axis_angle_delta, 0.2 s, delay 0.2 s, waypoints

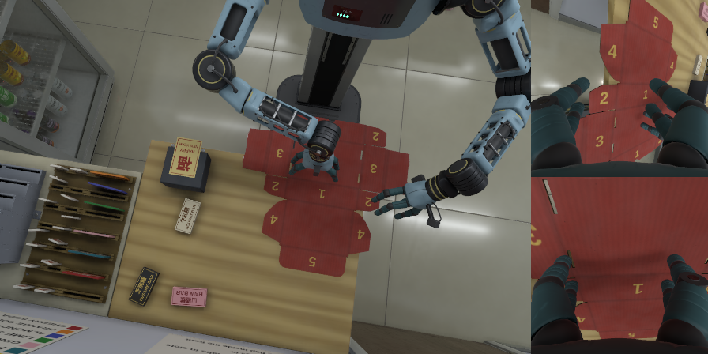R 444 -36 889, 10 4 -99, 1 100 4, 112, tips 18 -66 131, 19 66 131, -19 66 131, -19 -66 131. L 534 173 947, 32 -54 -78, 8 -81 59, 71, tips 19 44 130, 19 -44 131, -19 -57 132, -19 44 131. Base. Camera 714 -137 1919, -21 -4 -98, -16 99 0

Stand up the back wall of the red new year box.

right position: -2.3 3.6 -1.8; rotation: -0.37 0.93 0.06 5.6; thumb: 0.0 0.0 0.0; index: 0.0 0.0 0.0; middle: 0.0 0.0 0.0; ring: 0.0 0.0 0.0
left position: 3.8 1.7 1.1; rotation: -0.90 -0.44 0.02 27.6; gripper: 6.1; thumb: 0.0 -0.8 -0.1; index: 0.0 1.1 -0.2; middle: 0.0 1.6 0.0; ring: 0.0 -1.1 -0.2
base: 0.0 -0.1 0.0
